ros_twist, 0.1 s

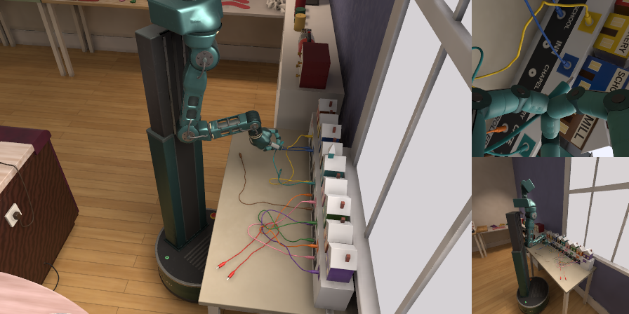R 267 278 190, 43 70 -57, 53 32 79, 1, tips 0 -10 137, 5 3 134, -9 5 137. Base. Camera 939 -867 1309, -47 57 -67, 77 64 2

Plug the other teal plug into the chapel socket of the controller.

twist: {linear: {x: 0.107, y: 0.049, z: -0.081}, angular: {x: 0.53, y: 0.59, z: -1.17}}
gripper: {position: 0.000}
thumb: {thumb_x: 0.000, thumb_y: 0.000, thumb_z: 0.000}
index: {index_x: 0.000, index_y: 0.000, index_z: 0.000}
middle: {middle_x: 0.005, middle_y: -0.005, middle_z: -0.010}
cmd_vel: {linear: {x: 0.000, y: 0.000}, angular: {z: 0.00}}
